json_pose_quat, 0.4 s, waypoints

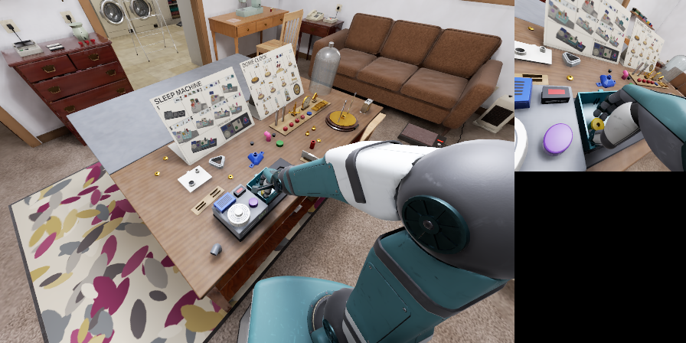R 428 205 59, -5 21 -98, 99 17 -2, 27, tips 15 26 124, 23 67 125, 6 69 125. Base. Head 7 50. Camera 17 182 653, 64 8 -76, 12 -99 0
{"arm": {"position": [0.428, 0.205, 0.059], "rotation": [0.088, -0.643, -0.758, -0.062], "gripper": 0.027, "thumb": [0.015, 0.026, 0.124], "index": [0.023, 0.067, 0.125], "middle": [0.006, 0.069, 0.125]}, "base": [0.000, 0.000, 0.000], "head": [0.118, 0.865]}

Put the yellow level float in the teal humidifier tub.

{"arm": {"position": [0.428, 0.204, 0.065], "rotation": [0.087, -0.643, -0.759, -0.064], "gripper": 0.031, "thumb": [0.016, 0.021, 0.124]}, "head": [0.120, 0.865]}
